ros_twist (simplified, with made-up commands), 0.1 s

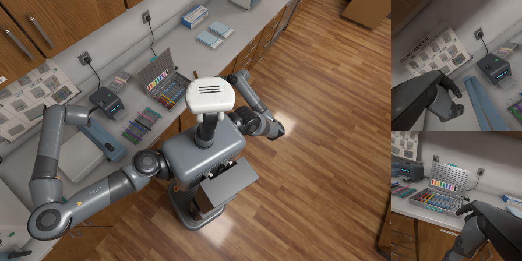R 445 -357 111, 0 40 -92, 97 23 10, 71, tips 17 -13 122, 29 105 124, 6 44 75, -13 40 67. L 458 368 313, 0 0 -100, -90 -43 0, 5, tips 16 -31 123, 25 -61 125, 6 -44 75, -13 -40 67. Base. Camera -150 187 1121, 36 -26 -90, -52 -85 4

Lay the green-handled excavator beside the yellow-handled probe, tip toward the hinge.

right_twist: {linear: {x: 0.148, y: 0.404, z: -0.040}, angular: {x: 0.26, y: -0.11, z: 0.82}}
right_gripper: {position: 0.071}
right_thumb: {thumb_x: 0.000, thumb_y: 0.000, thumb_z: 0.000}
right_index: {index_x: 0.000, index_y: 0.000, index_z: 0.000}
right_middle: {middle_x: 0.000, middle_y: 0.000, middle_z: 0.000}
right_ring: {ring_x: 0.000, ring_y: 0.000, ring_z: 0.000}
left_twist: {linear: {x: 0.000, y: 0.000, z: 0.000}, angular: {x: 0.00, y: 0.00, z: 0.00}}
left_gripper: {position: 0.005}
left_thumb: {thumb_x: 0.000, thumb_y: 0.000, thumb_z: 0.000}
left_index: {index_x: 0.000, index_y: 0.000, index_z: 0.000}
left_middle: {middle_x: 0.000, middle_y: 0.000, middle_z: 0.000}
left_ring: {ring_x: 0.000, ring_y: 0.000, ring_z: 0.000}
cmd_vel: {linear: {x: 0.000, y: 0.000}, angular: {z: 0.00}}
